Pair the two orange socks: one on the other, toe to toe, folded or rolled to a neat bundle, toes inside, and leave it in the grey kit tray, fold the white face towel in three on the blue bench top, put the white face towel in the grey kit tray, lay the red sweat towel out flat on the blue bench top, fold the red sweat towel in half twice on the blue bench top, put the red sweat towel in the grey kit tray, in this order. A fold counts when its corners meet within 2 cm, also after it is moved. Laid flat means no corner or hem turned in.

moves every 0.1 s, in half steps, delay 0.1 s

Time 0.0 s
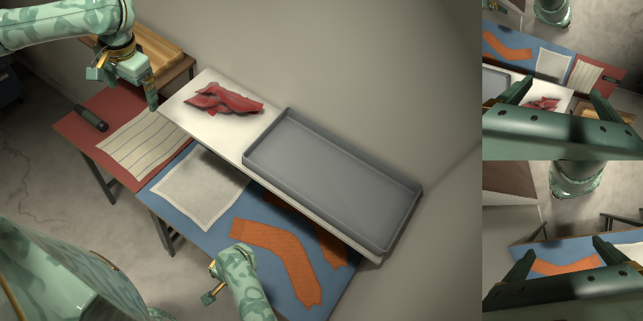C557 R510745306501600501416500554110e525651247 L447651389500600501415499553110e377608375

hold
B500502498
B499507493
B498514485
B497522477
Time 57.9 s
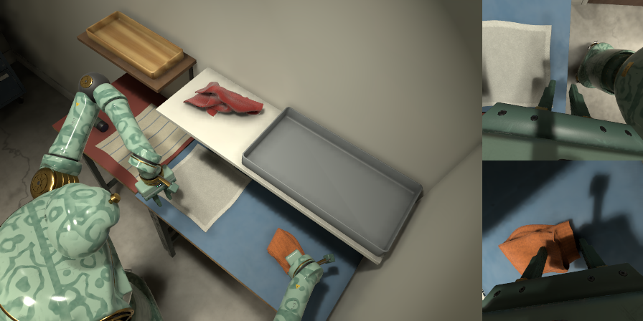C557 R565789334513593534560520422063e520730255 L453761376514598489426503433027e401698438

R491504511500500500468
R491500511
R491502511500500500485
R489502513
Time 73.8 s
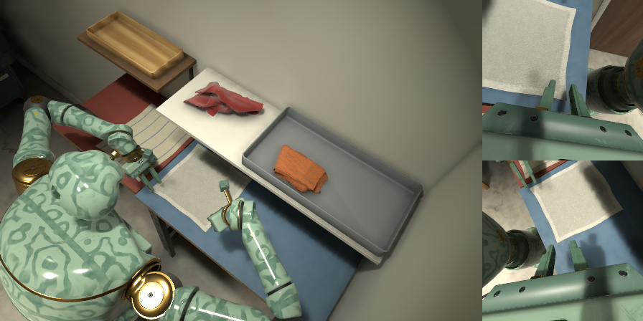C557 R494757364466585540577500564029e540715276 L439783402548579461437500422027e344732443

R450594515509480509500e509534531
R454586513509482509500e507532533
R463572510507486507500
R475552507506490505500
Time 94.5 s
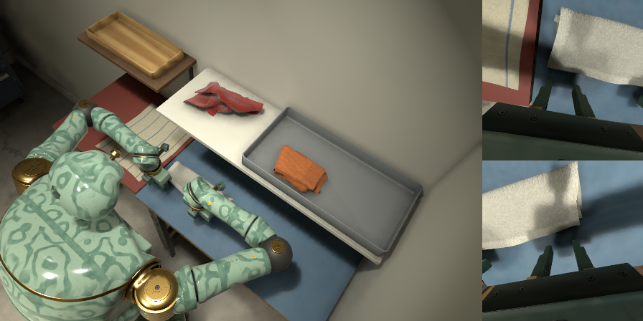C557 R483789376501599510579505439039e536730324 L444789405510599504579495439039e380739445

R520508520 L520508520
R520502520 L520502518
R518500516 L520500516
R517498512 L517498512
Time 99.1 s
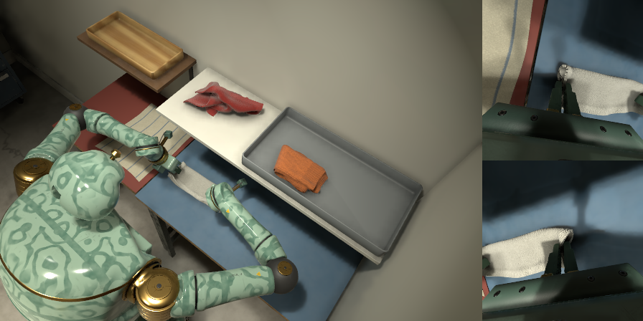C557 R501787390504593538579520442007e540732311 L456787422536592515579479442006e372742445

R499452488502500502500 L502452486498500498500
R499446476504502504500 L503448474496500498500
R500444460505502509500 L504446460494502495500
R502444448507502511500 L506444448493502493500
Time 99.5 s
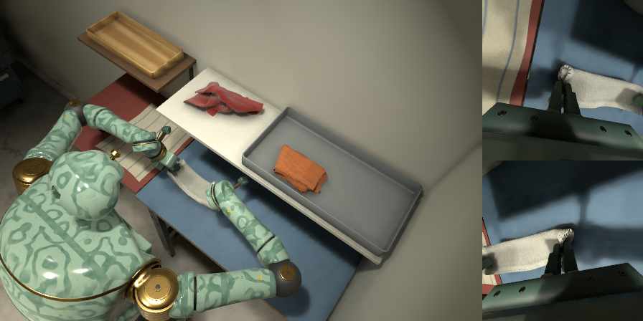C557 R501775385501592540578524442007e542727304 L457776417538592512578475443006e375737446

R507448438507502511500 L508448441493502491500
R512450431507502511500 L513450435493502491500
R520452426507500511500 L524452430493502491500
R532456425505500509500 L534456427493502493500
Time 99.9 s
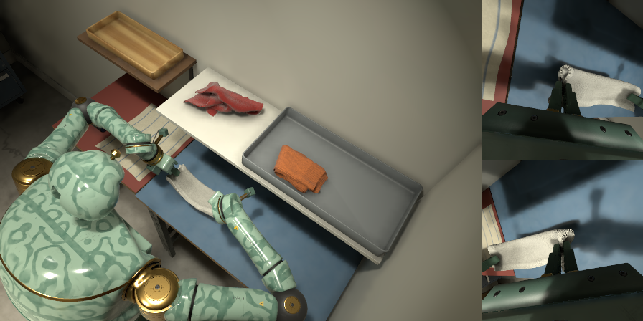C557 R503765371495589545575533443007e542724284 L460765403544590507576467443006e384734445

R547462423503500506500 L546460425495500493500
R557464422503500506500 L555464421497500494500
R561464418504500504500 L561466420496500496500e594460466
R561466422504500504500 L561468422496500496500e587458461
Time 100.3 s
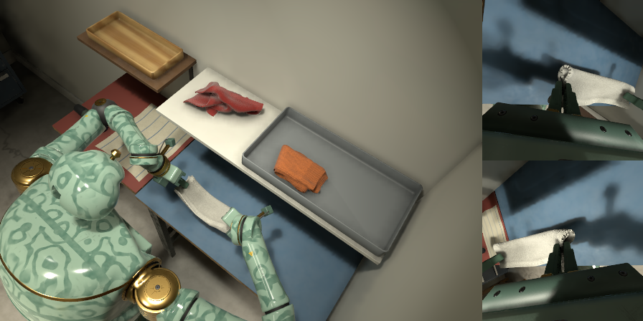C557 R517756351491587548574538444007e533720258 L474756384547588504574463444006e404728440

R554470431 L554470431496500496500e573466460
R544476442502500502500 L544476442496500496500e554464466
R531484459502500502500 L531482459e537472476
R519490474 L519488474498502496500
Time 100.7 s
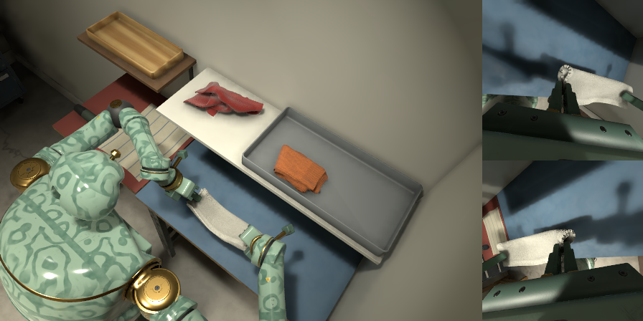C557 R525751340489586549573541445007e524717244 L483752373549587503573460445006e417720432

R509494489 L509494489
hold
hold
hold
hold
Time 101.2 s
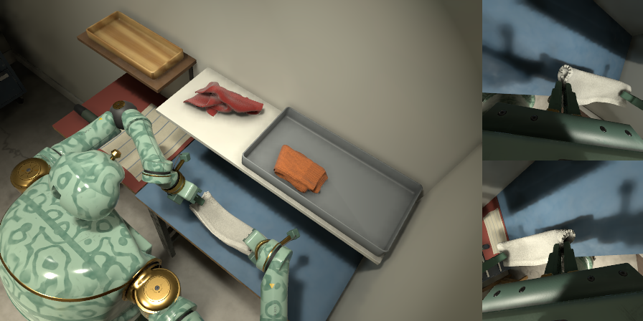C557 R526751340489587549573540445007e523717243 L484751372550587502573459445006e419720431

hold
R500496498 L498496500
R500490498e498492498 L498490500e496486498
R498482500e498480498 L500482498e494474495
R496474500e498468498 L498472498e491468493
R498468498e498462496 L498466498e487464493
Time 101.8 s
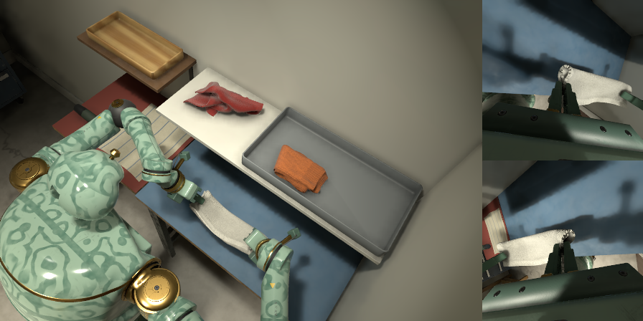C557 R526748339489587549573540445007e522714242 L484748372550587502573459445006e418715430

R498458498502502500500e498458496 L498460500e485456490
R498452498e498456498 L498454498e485452490
R498446500e502456502 L498446498500500498500e487448489
R500452500e502458502 L500450500e487452491
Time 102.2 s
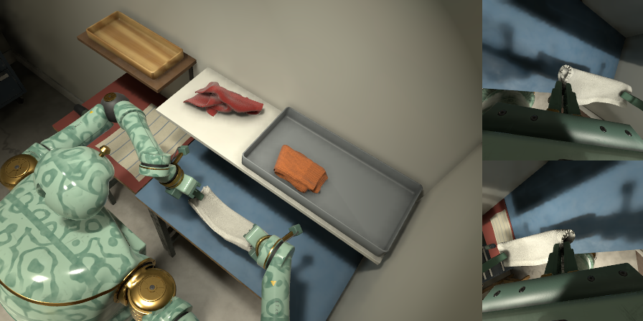C557 R526738339490586550572541444007e522704242 L483739372550586502573459445006e414705428

R500460500e500462500 L498458500e487458491
R498462500e500464500 L498462500e487458491
R498458500e500462500 L500460500e489456491
R500460498e500466500 L500462500e491462491
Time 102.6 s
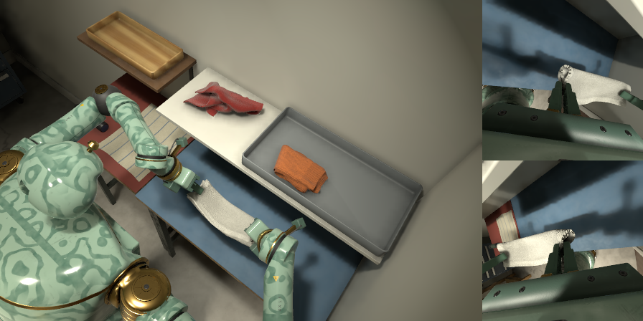C557 R526729339490586550573541445007e522696242 L483729372551586502572459444006e412695426

R500464500e500468502 L498462500e491464491
R500462500e500466502 L498462500e491462491
R498462500e500466500 L498462500e491462491
R498462500e500466502 L500462500500500500500e491460491
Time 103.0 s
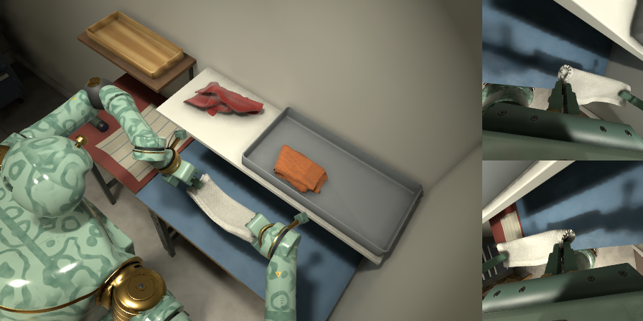C557 R526721339490586550573541445007e522689242 L483721372551586502572459445006e409687424

R500462500e500466502 L500462500e491460491
R500462498e500464500 L500462500e491460491
R498462500e500464500 L498460500e491460491
R498458500e500464502 L498458498e491458491
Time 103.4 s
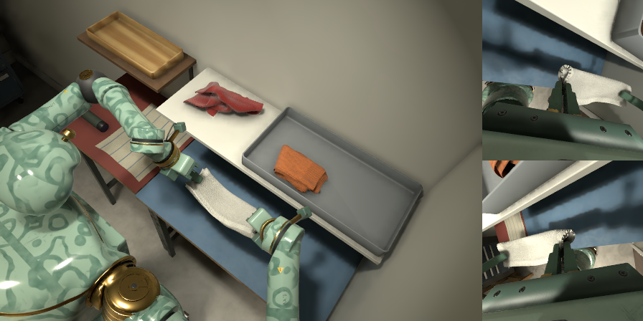C557 R526712339490586550573541445007e522681242 L483712372550586503573459444006e407678423

R500458500e500464502 L500458500e493458491
R500462500e500464502 L500462500e493460493
R500462500e500464502 L498462500e493462493
R498458500e500466502 L498460500e493460493
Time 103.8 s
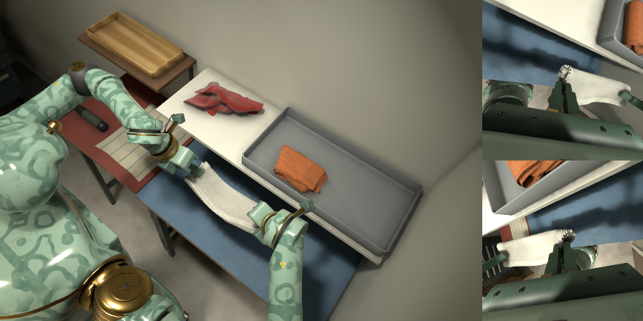C557 R526703339490586550573541445007e522673243 L483703372550586502573459444006e406669421

R498460500e500468502 L500460500e493460493
R500462500e500466502 L500460500e493460493
R500460500e500462502 L500460500e493458493
R500458500500500500500e500460502 L498458500e493456493
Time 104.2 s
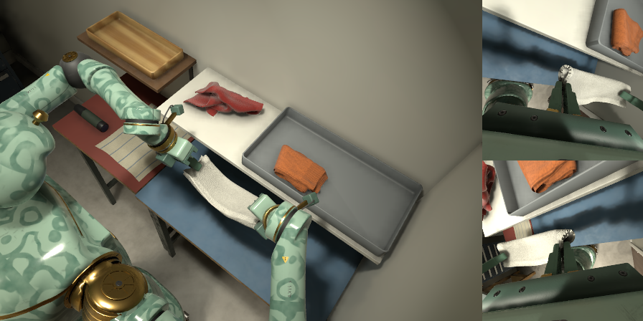C557 R526695339490586550573541445007e522666243 L483695372550586502572459444006e404660420

R498454500e500460502 L498456500e495454493
R498456500e500462502 L500458500e494458495
R500464500e500468502 L500462500e494464495
R500466500e500468502 L500464500e494464495
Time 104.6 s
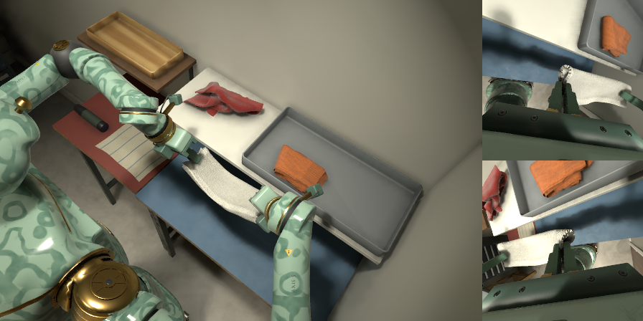C557 R526686339490586550573541445007e522658244 L483687372550586502573459444006e403651418

R500462500e500466502 L500462500e494460495
R500462500500500500500e500466502 L498464500e494460495
R498468500e498464500 L498468500e494464497
R498478500e498470500 L500476502498500500500e496472498
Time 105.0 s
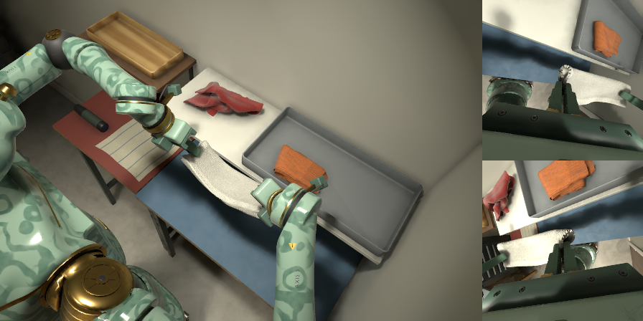C557 R526678339489586549573541445007e522650244 L483679372550586502573459444006e402642418

R500486500e500484502 L500486502
R500494500
hold
hold
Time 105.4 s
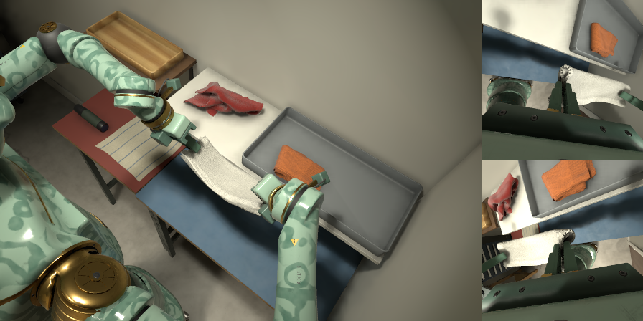C557 R526676340489586549573541445007e522648244 L484677373550586502573459445006e401640418

hold
hold
B503501497
B508501490
B514502483
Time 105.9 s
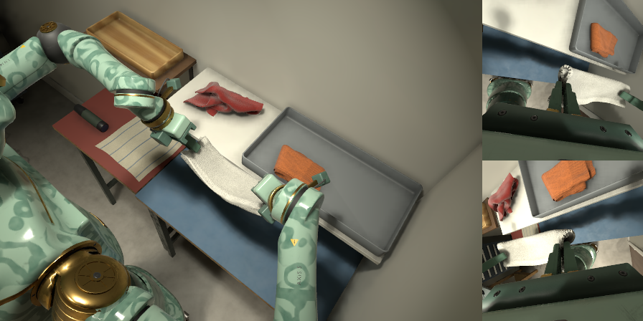C557 R526676339490586550572541444007e521648243 L484676372550586502572459444006e404640419

B519503478
B523504473
B525504470
B526504469
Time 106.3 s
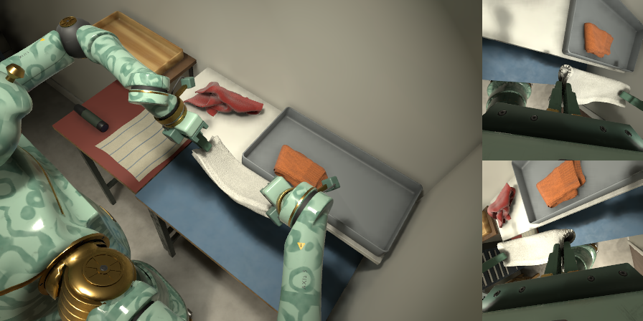C557 R533676338493586550568541439007e521648242 L493676374550586498568459439006e417640426

B526504469
B524504470
B522504473
B518503479
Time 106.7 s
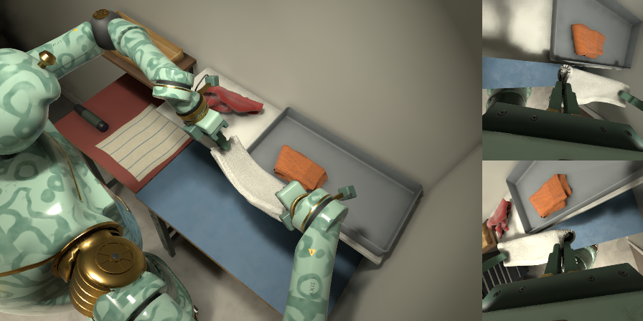C557 R541676335498586550562541433007e519648241 L504677375550586493562459433006e432640434

B513502485
B507501492
hold
hold
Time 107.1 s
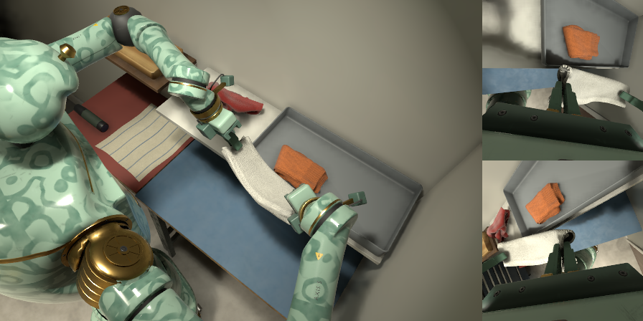C557 R544676334500586551559541431007e519648241 L509677375550586491560459431006e438640436

hold
hold
hold
hold
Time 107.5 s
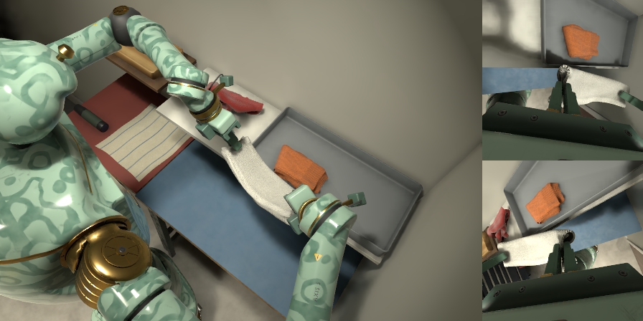C557 R544676334500586551560541431007e519648241 L509676375550586491560459431006e438640436

hold
R509500509500498500500 L507500507500498500500
R523502525500496500500 L520502518500496500500
R546504543500494500500 L537506532500494500500
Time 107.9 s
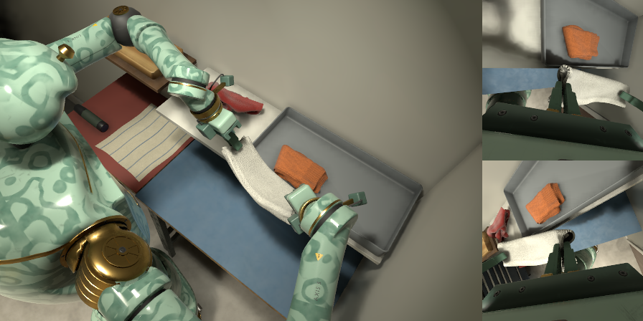C557 R546677336499586551561541432007e522650244 L511677376550586492561459432006e438640436

R564506557500492500500 L550506544500492500500
R573508566500490500500 L559506551500490498500
R577508571500488498500 L561506553502488498500
R579506573500488498500 L563506553502486498500
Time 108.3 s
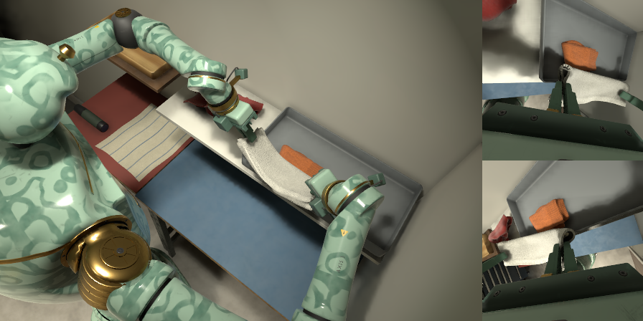C557 R559678348494586550565541436007e531655263 L521678386550587495565459436006e440642434

R579506573500488498500 L565506553500486498500
R577510573500490496500 L563510553500488498500
R575514570498490496500 L561514553502490500500
R568526562497492492500 L555524550506492503500
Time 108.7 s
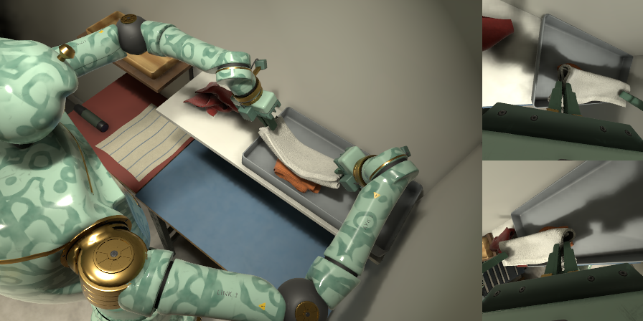C557 R576680363490587549570541442007e536652288 L535681397550587500571460442006e444643429

R558538555495496489500 L551536546507494507500
R546550543493500487500 L542548539509496509500
R533556532492500485500 L531556530511498509500
R520558518491500487500 L520558520509500509500
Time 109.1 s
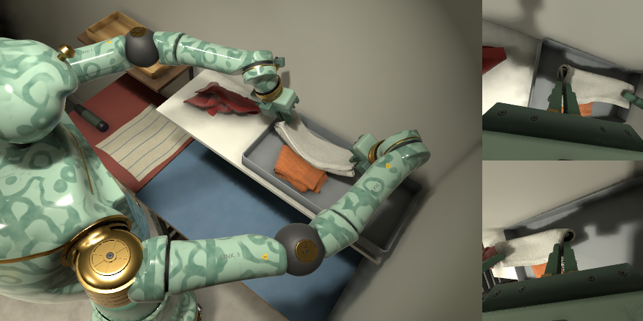C557 R587689375494589545575534443007e534651306 L545690407544590506575467443005e451646417

R513556509493500489500 L509554511507500507500
R508546505495500491500 L504546504506500505500
R502538500 L500536500506500505500
R500526498498502496500 L498526500
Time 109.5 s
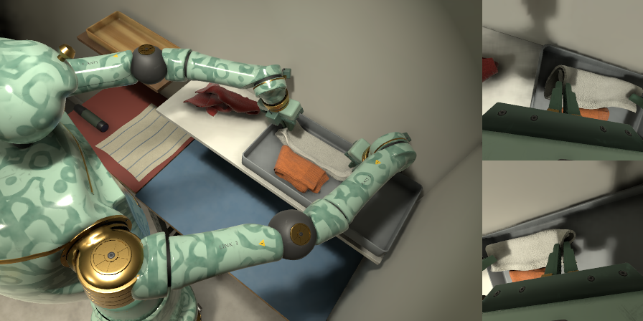C557 R590701377500591540577526442007e533655310 L547701410539591511576474441005e454650411

R500516498498500498510 L498514500502500502510
R500504500500500500508 L498506500
R498500502500500500500
hold
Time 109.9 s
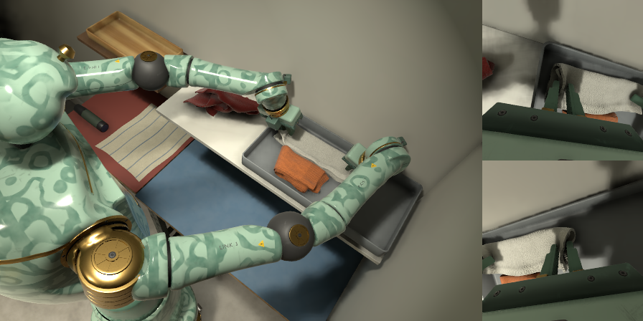C557 R590704377501592540577524441015e533656310 L547704410538592512577476441015e454651409

R500498498
L498498500
R500496498498500498511 L496496502502500500511
R503492494 L491492505502500502500
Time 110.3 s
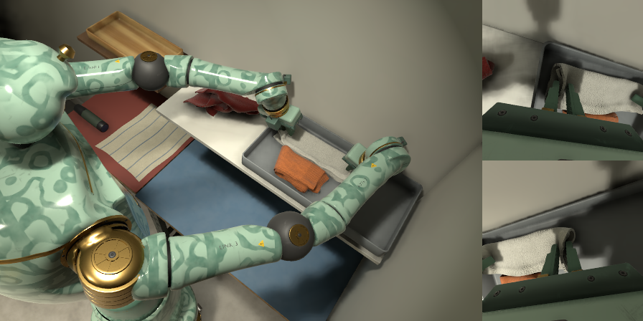C557 R590704377502592540577524441017e533656309 L547704410538592512577476441015e454651410

R507484493496500496500 L489484505504500504506
R505472490496500496500 L490472503504500504500
R503460490496500496500 L490460501504500504500
R499448490498500496500 L488450499
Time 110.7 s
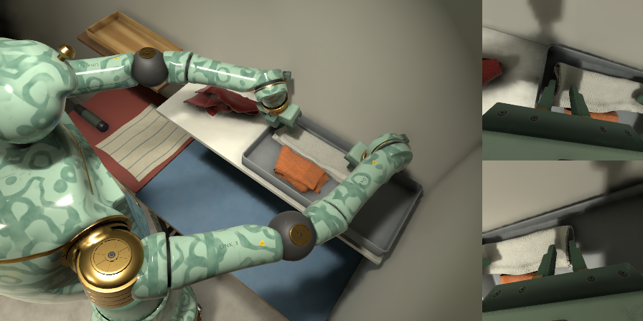C557 R592699375504593537578520441026e534653308 L545700411535592514577480440028e454647411

R497442490498500496530 L488442495502500502528
R495444489 L490444495502500504500
R495450491498500500526 L492450495502500502507
R499464494 L494464495
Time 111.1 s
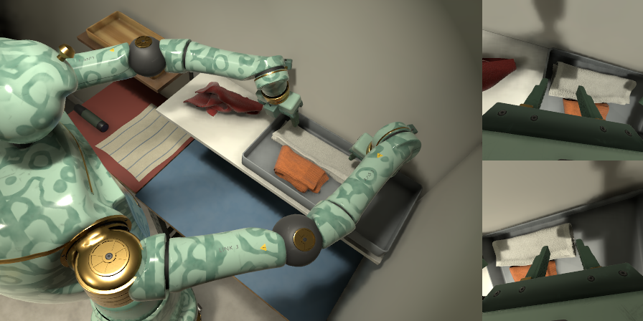C557 R591688373507593536578518440062e535647305 L543688410533593516578482440063e453640412

R498478496 L494478497
R498490498 L496490500
R498496500
hold
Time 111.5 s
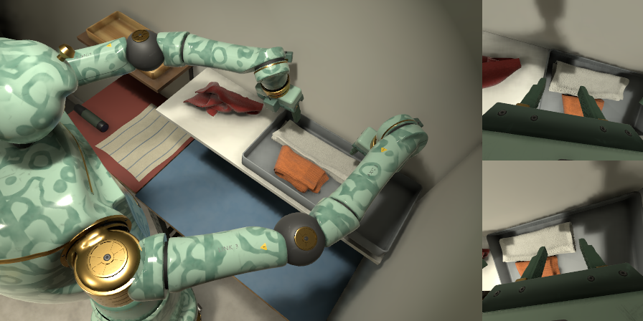C557 R591684372507593536578518440062e535646305 L543684409533593516578482440062e453638412

hold
R491492493498492496500 L488490501
R479484486499482494500 L476482501500500502497
R464470476497468490500 L457470505
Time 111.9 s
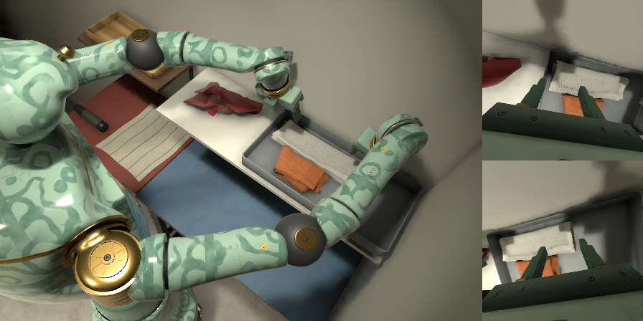C557 R589682371507593536582515445062e535646301 L540682410533593516578482440059e451637416

R451462469498458486500 L441464508502500502506
R434460463500448486500 L422464516
R420466457503440486500 L409470522504502502510e439480580
R410478460511442491500 L402480532506502505500
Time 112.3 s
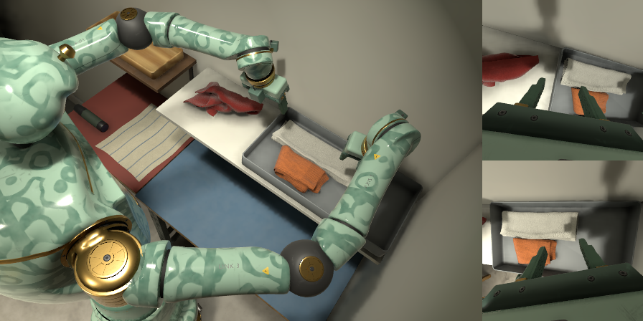C557 R578675364505593537596506473062e536644285 L528676412533593517578484439075e441631431

R405492464519444496500 L399492537507504507510
R401506467526448503500 L399498539509504509500
R397518469531450507500 L397502541509504509510
R395522470533452510500 L397504543507504509500
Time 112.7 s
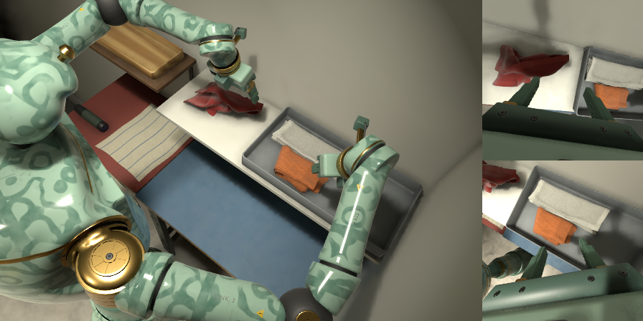C557 R557675357490586549599503514062e532651265 L506674420530593522576490436095e425628445

R396520473533452510500 L399504541507504509510
R400522475535454514500 L409502538507504507500
R406526478538458518500 L422504532507504507500
R417530483542466523500 L445502522
